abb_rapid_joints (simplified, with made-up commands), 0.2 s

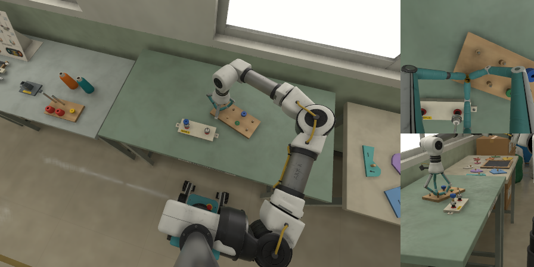R joints 109 13 -113 77 -71 76 -3, 571 49 910, 0 0 -100, -48 -88 0, 9, tips 0 -10 168, 9 6 168, -11 6 167. Torso joints 305. Camera 95 11 1804, 34 10 -93, 28 -96 0
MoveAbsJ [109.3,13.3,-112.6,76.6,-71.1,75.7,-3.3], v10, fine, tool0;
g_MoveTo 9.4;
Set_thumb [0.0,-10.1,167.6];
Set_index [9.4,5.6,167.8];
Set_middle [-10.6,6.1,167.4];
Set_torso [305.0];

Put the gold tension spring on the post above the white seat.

g_MoveTo 0.0;
Set_thumb [0.0,-8.1,165.6];
Set_index [6.4,3.6,165.8];
Set_middle [-7.6,4.1,165.4];
